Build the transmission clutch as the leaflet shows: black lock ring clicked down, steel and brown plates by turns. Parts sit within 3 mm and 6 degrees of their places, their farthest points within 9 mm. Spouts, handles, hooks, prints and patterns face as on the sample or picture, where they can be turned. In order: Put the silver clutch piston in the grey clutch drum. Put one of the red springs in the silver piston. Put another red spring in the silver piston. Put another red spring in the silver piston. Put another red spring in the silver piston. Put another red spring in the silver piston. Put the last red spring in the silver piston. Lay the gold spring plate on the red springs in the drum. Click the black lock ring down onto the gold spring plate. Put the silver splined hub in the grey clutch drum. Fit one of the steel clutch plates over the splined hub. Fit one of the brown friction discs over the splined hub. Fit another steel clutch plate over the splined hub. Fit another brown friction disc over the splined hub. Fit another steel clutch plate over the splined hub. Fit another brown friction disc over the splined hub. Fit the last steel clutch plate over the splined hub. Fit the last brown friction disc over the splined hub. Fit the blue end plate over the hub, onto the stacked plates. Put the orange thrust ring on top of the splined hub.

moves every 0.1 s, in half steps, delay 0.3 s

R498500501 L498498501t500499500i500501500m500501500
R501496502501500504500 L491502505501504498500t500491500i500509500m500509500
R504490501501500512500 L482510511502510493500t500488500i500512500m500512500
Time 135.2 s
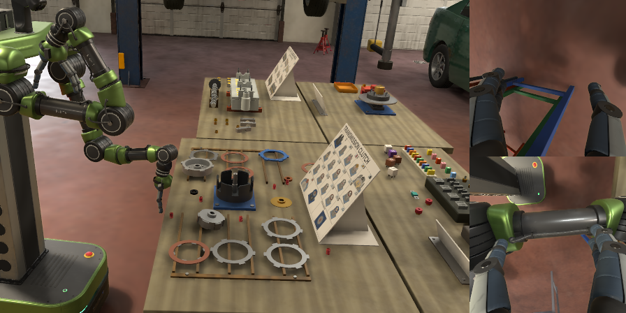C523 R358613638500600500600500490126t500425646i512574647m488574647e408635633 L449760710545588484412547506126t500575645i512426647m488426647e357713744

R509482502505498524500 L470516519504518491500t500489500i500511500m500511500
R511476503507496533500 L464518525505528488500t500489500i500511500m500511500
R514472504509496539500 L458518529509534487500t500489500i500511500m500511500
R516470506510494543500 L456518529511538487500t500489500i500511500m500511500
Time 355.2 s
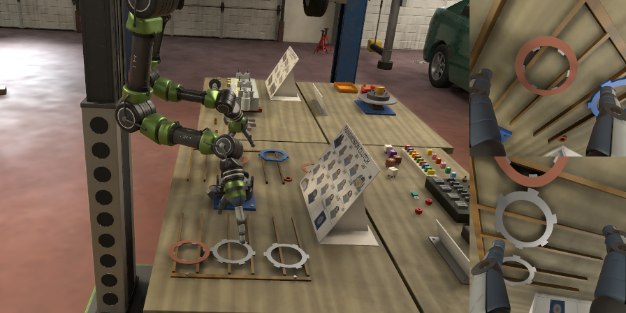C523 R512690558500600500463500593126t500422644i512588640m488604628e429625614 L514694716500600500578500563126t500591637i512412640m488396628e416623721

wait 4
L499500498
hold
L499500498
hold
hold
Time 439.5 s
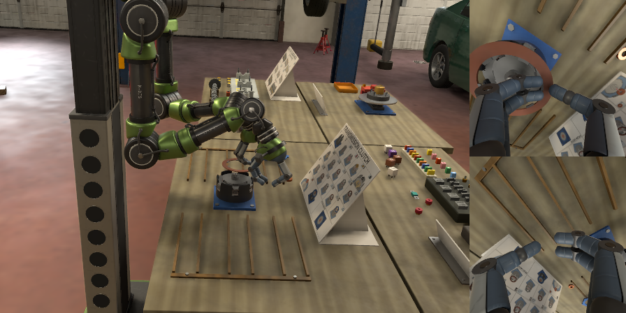C523 R537662572500600500412500547019t500482630i512517631m488518631e442638576 L525677643501600501588499547007t500510629i512485631m488487631e442638686

hold
hold
hold
hold
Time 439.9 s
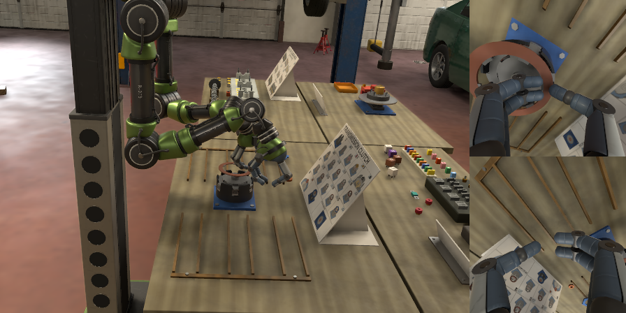C523 R537662572500600500412500547019t500482630i512517631m488518631e442638576 L523679641500600500589500545007t500510629i512485631m488487631e442638687

L501500496500502500500
L504504491500506500500
hold
L500502494
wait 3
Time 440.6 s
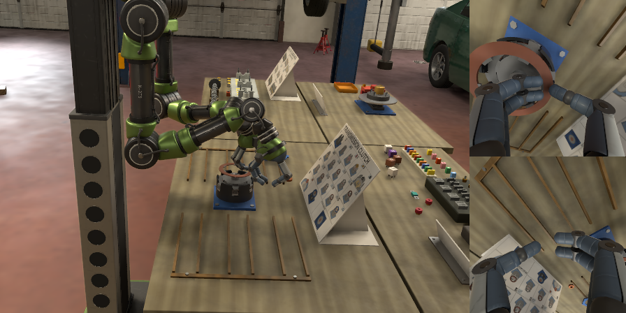C523 R537662572500600500412500547019t500482630i512517631m488518631e442638576 L524680640500600500590500543007t500510629i512485631m488487631e442638686

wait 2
L498508501
L498518501
L498524501
L498524501
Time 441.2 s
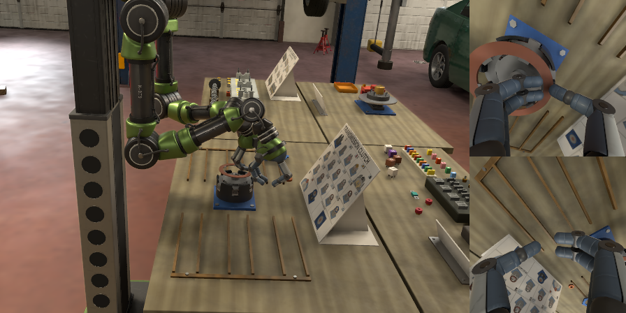C523 R537662572500600500412500547019t500482630i512517631m488518631e442638576 L524680640500600500591500542007t500510629i512485631m488487631e442638686

L498522501
L498520501
L498514501
hold
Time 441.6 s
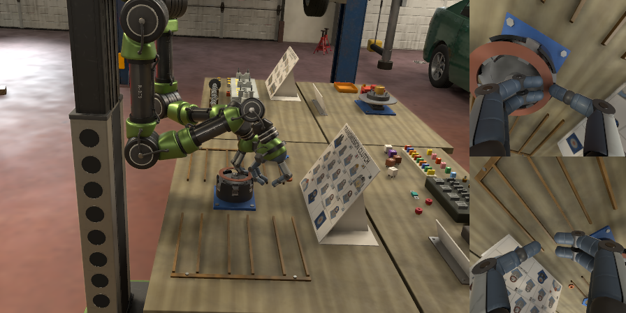C523 R537662572500600500412500547019t500482630i512517631m488518631e442638576 L524684640500600500591500543007t500510629i512485631m488487631e442638687

L498502501
hold
hold
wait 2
Lt500492495i500508495m500507496
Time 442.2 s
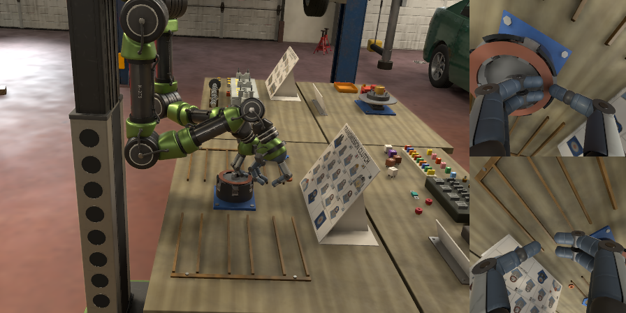C523 R537662572500600500412500547019t500482630i512517631m488518631e442638576 L524687640500600500590500543007t500510629i512485631m488488631e442638687

Lt500499500i500501500m500501500
Lt500502500i500498500m500498500
Lt500503500i500497500m500497500
Li500498500
Li500501500
Lm500497501
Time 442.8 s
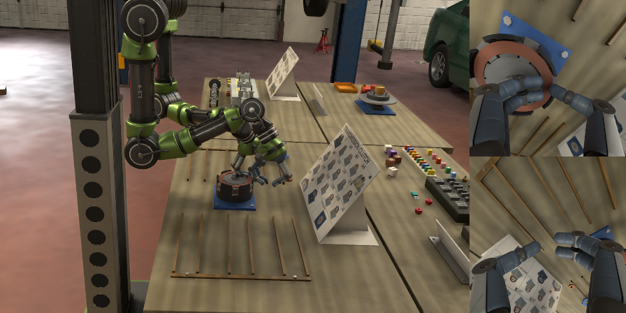C523 R537662572500600500412500547019t500482630i512517631m488518631e442638576 L524687640500600500590500543008t500511629i512484631m488488630e442638687

Lm500497501
Lm500496501
Li500501500
Lm500496501
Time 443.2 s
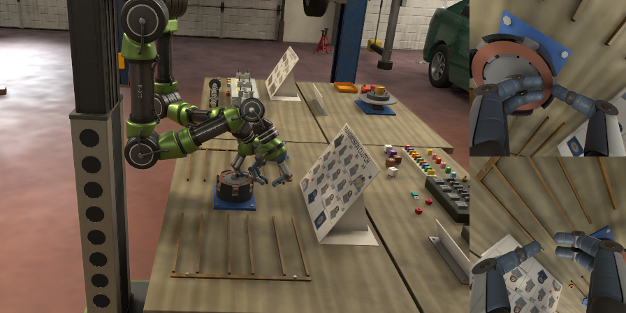C523 R537662572500600500412500547019t500482630i512517631m488518631e442638576 L524687640500600500590500543011t500513629i512484631m488487630e442638687

hold
L498498501
L496480501
L496458501
L498442501t500502500m500499501
L500440500m500502500
L500458500t500502500
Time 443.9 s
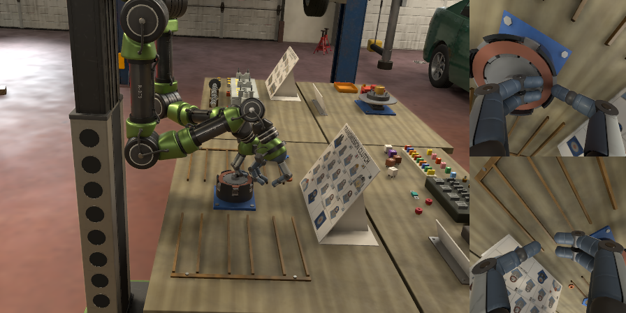C523 R537662572500600500412500547019t500482630i512517631m488518631e442638576 L524686640499600500590500543012t500513629i512485631m488484631e442638687

hold
hold
hold
hold
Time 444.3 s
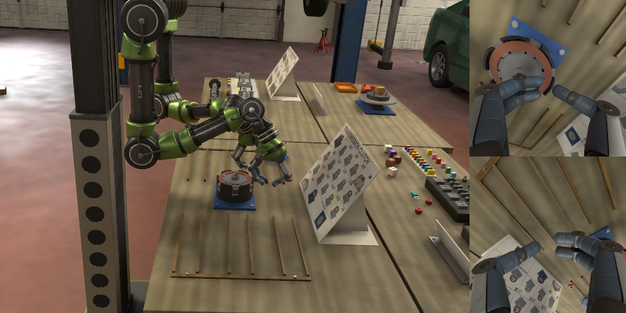C523 R537662572500600500412500547019t500482630i512517631m488518631e442638576 L524677640500600500591500543013t500515629i512485631m488484631e443638686

Lt500516508i500503504m500502504
Li500488506m500487506
Lt500515507i500484505m500484505
Lt500513506i500483505m500483505
Lt500511505i500485504m500486504
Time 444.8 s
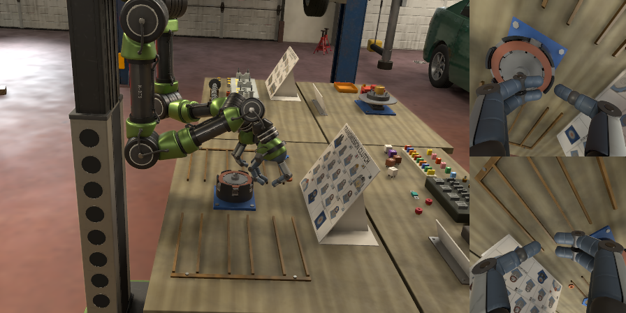C523 R537662572500600500412500547019t500482630i512517631m488518631e442638576 L524676640500600500591500542020t500522633i512486633m488485633e443638686

Lt500511504m500490503
Lt500511504i500491503m500492503
Lt500511503i500493503m500493503
Lt500510503i500494503m500494503
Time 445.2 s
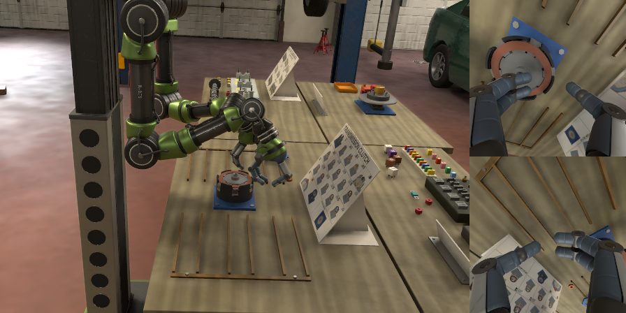C523 R537662572500600500412500547019t500482630i512517631m488518631e442638576 L524676640500600500591500543055t500538641i512467639m488466640e443638686

Lt500509502i500494503m500494503
Li500494502m500494502
Li500494502m500494502
Li500494502m500493502
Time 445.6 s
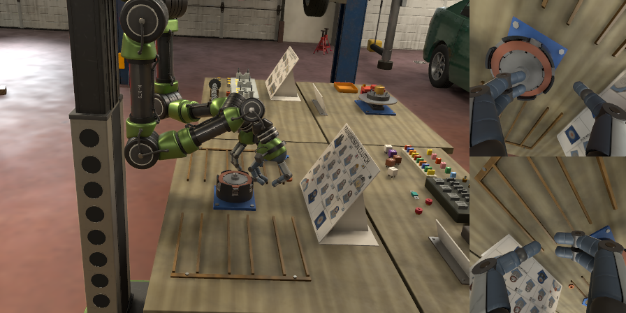C523 R537662572500600500412500547019t500482630i512517631m488518631e442638576 L524676640500600500591500543076t500551645i512458642m488457643e443638686

Li500494502m500493502
Li500494501m500493501
Li500493501m500494501
hold
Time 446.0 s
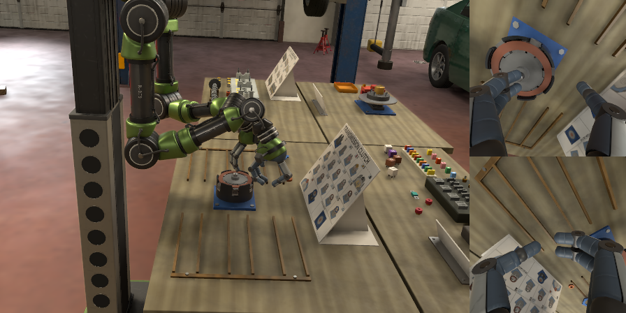C523 R537662572500600500412500547019t500482630i512517631m488518631e442638576 L524676640500600500591500543090t500556646i512450645m488448646e443638686

Lm500498500
hold
hold
hold
hold
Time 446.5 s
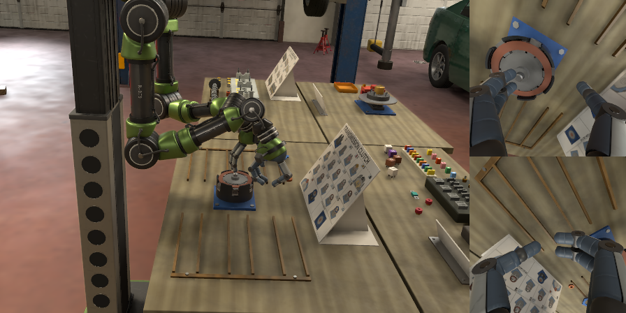C523 R537662572500600500412500547019t500482630i512517631m488518631e442638576 L524676640500600500591500543096t500556646i512443647m488443647e443638686

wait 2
L475498501499500502500
L450496500497500505500
L432496501496500507500
L427494500496500507500
L427496500496500509500
L429496500495500510500
L429496500495500510500
